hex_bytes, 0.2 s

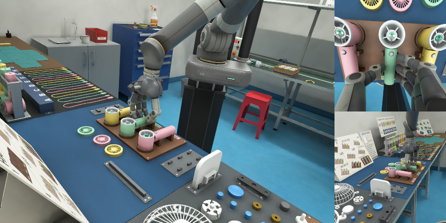R -37 438 871, -5 100 0, -70 -3 72, 24, tips 0 -24 175, 30 23 178, 0 23 178, -30 23 178. Base. Camera 502, 5 42 91, 99 -12 0

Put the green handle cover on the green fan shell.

80080181B800800800F17800800800800800800800800800800800800800800800
